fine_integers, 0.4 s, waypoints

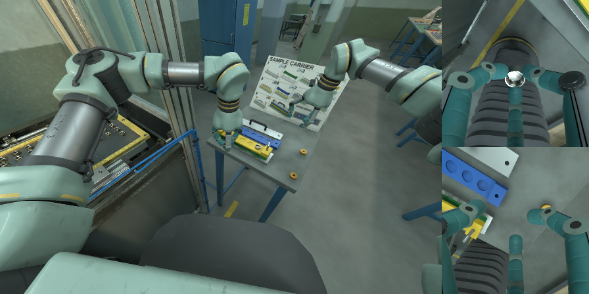R 641 -248 160, 6 13 -99, -48 -86 -14, 48, tips 0 -47 147, 21 12 146, -21 13 146. L 471 41 152, -1 1 -100, 65 -76 -1, 20, tips 0 18 146, 16 -9 147, -15 -9 146. Base. Head 8 47. Camera 106 10 531, 67 10 -74, 14 -99 0
64071,-24799,15960,-29023,7551,-416,4842,0,-4733,14683,2122,1243,14608,-2117,1275,14638,47079,4150,15178,-29370,-10895,62,2007,0,1775,14601,1616,-883,14659,-1547,-906,14585,0,0,0,1402,8209

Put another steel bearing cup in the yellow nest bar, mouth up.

64089,-24877,15929,-29010,7548,-405,4804,0,-4715,14683,2117,1230,14612,-2111,1255,14609,58298,-5114,11972,-30139,-8599,21,537,0,1352,14418,994,-569,14338,-1019,-566,14318,2,-1,-2,1379,8207
